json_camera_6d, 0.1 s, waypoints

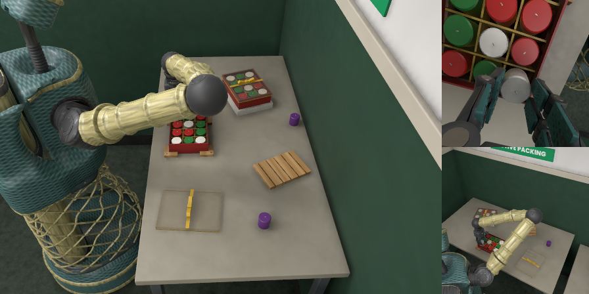R -190 -164 1586, -1 71 71, -100 3 -4, 41. Base. Camera 1098, 1 -71 -71
{"arm": {"position": [-0.190, -0.164, 1.586], "rotation": [0.049, 0.708, -0.705, -0.999, 0.030, -0.039], "gripper": 0.041}, "base": [0.000, 0.000, 0.000]}

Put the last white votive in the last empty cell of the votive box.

{"arm": {"position": [-0.190, -0.154, 1.597], "rotation": [0.051, 0.715, -0.697, -0.999, 0.027, -0.045], "gripper": 0.030}, "base": [0.000, 0.000, 0.000]}
